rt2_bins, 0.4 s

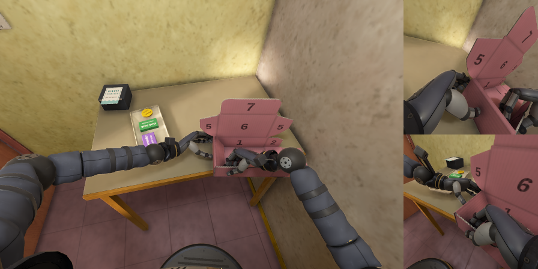R 426 -74 842, -28 50 -82, 90 43 -4, 0, tips 15 40 124, 21 55 125, 4 51 124, -12 47 121, -28 51 109. L 520 -10 846, -12 -90 -41, -98 16 -8, 62, tips 13 -12 125, 21 -90 126, 3 -89 126, -13 -88 122, -27 -90 109. Base. Head 3 52. Camera 124 4 1443, 61 4 -79, 6 -100 0

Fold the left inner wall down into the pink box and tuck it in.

0 129 128 128 128 128 130 255 128 128 128 128 127 127 128 128 128 128 128 128 128 128 128 129 126 130 128 127 130 32 130 135 127 128 127 127 129 127 127 128 128 128 128 126 128 128 128 128 128 128
